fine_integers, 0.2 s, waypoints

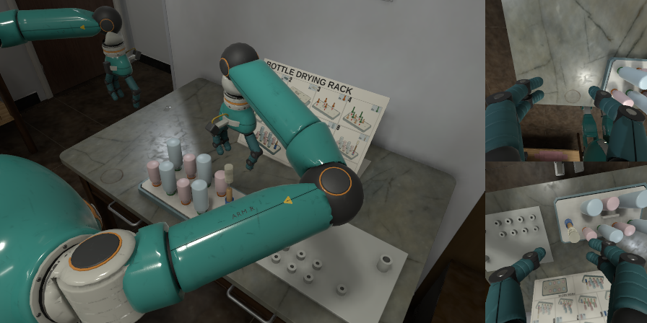R 478 -145 997, 2 4 -100, 10 99 5, 64, tips 0 -41 146, 12 42 147, -12 39 147. L 522 313 962, 1 0 -100, 0 -100 0, 69, tips 0 44 146, 12 -43 146, -12 -43 147. Base. Camera -6 -512 1508, 61 44 -66, 60 -80 1
47845,-14467,99686,1628,31175,698,6424,0,-4071,14568,1152,4192,14676,-1151,3934,14682,52173,31295,96228,-31368,33,-94,6934,0,4382,14583,1152,-4262,14649,-1152,-4262,14689,0,0,0

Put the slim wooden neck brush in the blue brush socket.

50112,-23679,98102,1832,31306,885,7039,0,-4419,14557,1151,4364,14669,-1151,4226,14661,52203,31242,96255,-31347,24,-214,6946,0,4410,14583,1152,-4362,14725,-1152,-4326,14689,-30,-18,0
